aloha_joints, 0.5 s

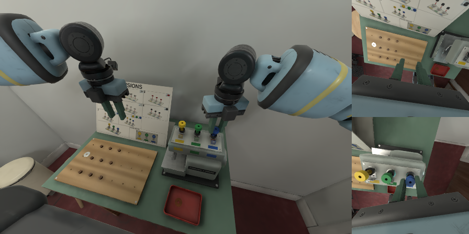R joints 125 19 -82 93 97 -100 -127, 498 -51 213, 0 0 -100, 36 -93 0, 24. L joints 145 57 -99 113 108 -97 55, 450 280 251, 0 0 -100, 0 -100 0, 31. Torso joints 387. Base. Head 13 41. Camera 203 19 506, 73 17 -66, 23 -97 0
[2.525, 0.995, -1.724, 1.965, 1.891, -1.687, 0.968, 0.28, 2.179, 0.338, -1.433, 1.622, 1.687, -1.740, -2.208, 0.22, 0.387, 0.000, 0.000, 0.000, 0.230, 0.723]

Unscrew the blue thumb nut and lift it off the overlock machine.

[2.523, 0.995, -1.725, 1.965, 1.890, -1.686, 0.968, 0.28, 2.154, 0.336, -1.400, 1.623, 1.665, -1.764, -2.682, 0.17, 0.387, 0.000, 0.000, 0.000, 0.228, 0.723]
